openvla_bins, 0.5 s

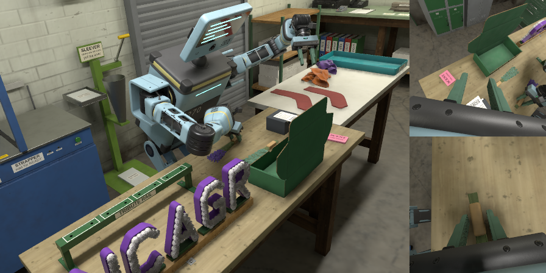R 152 9 1667, 34 57 75, 81 23 -54, 35. L 461 -333 1522, 7 96 -27, -100 7 0, 40. Base. Camera 829, -7 -88 -47

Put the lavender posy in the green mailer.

128 128 128 128 128 128 67 128 128 128 128 128 128 92 128 128 128
